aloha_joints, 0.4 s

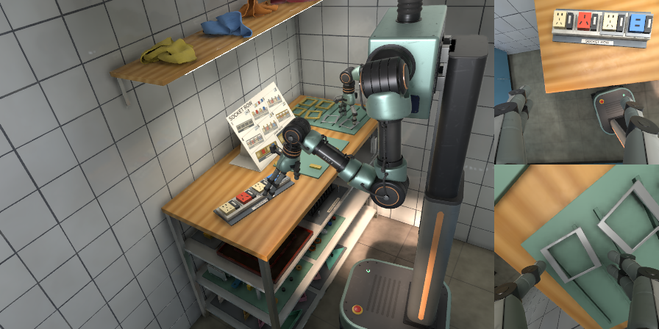R joints -7 48 73 51 -72 33, 359 -568 49, 0 -1 -100, 70 -72 1, 91, tips 0 -55 146, 12 54 147, -12 54 147. L joints -12 5 135 5 -105 72, 385 248 217, 29 0 -96, -35 -93 -11, 126, tips 0 75 145, 12 -74 147, -12 -74 147. Torso joints 885. Base. Camera -66 1160 1011, 44 -70 -56, -88 -44 -15
[-0.210, 0.091, 2.353, 0.082, -1.841, 1.264, 1.00, 0.000, 0.075, 0.145, 0.012, -0.074, 0.147, -0.012, -0.074, 0.147, -0.118, 0.840, 1.279, 0.883, -1.256, 0.576, 0.72, 0.000, -0.055, 0.146, 0.012, 0.054, 0.147, -0.012, 0.054, 0.147, 0.885, 0.000, 0.000, 0.000]

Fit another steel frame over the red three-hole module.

[-0.209, 0.091, 2.353, 0.082, -1.841, 1.264, 1.00, 0.000, 0.075, 0.145, 0.012, -0.074, 0.147, -0.012, -0.074, 0.147, -0.145, 0.854, 1.293, 0.908, -1.236, 0.131, 0.73, 0.000, -0.055, 0.146, 0.012, 0.054, 0.147, -0.012, 0.054, 0.147, 0.885, 0.000, 0.000, 0.000]
